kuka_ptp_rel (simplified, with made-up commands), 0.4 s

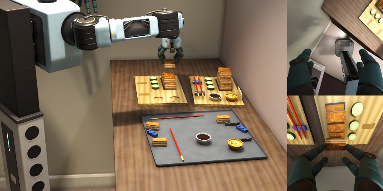R joints 97 32 -106 80 100 -59 -95, 593 -106 126, 21 26 -94, -77 63 0, 45, tips 19 -30 132, 19 31 131, -19 26 131, -19 -26 131. L joints 149 59 -118 122 -54 97 -33, 349 219 335, 0 0 -100, 0 -100 0, 112, tips 19 66 131, 19 -66 131, -19 -66 131, -19 66 131. Torso joints 733. Base. Camera -676 -1403 789, 59 69 -43, 76 -65 2

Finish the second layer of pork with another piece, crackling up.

R: PTP_REL {A1 -0.32, A2 -2.98, A3 -0.74, A4 -2.88, A5 1.52, A6 0.83, A7 -2.30}
R: GRIP(30.2)
L: PTP_REL {A1 0.09, A2 -0.03, A3 0.08, A4 -0.17, A5 0.12, A6 0.17, A7 -0.07}
SET_torso({t1 -1.3})
